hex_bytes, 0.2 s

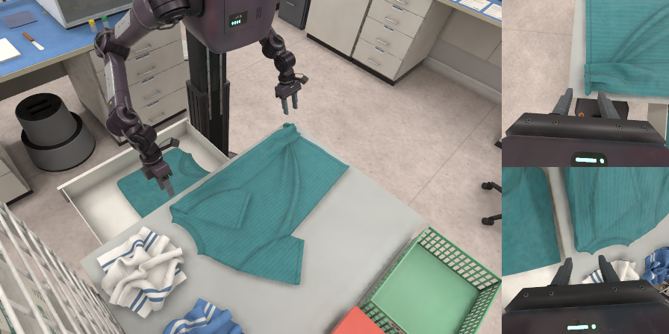R -224 929 606, 25 93 -27, 64 -37 -68, 50. L 236 927 1042, 25 93 -26, -73 0 -69, 48. Base. Camera 1816, 5 79 61, 100 -7 0

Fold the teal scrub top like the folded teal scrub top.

7FC81D7CB8327FC8008CA8217FF7CB8037DC802912800800800
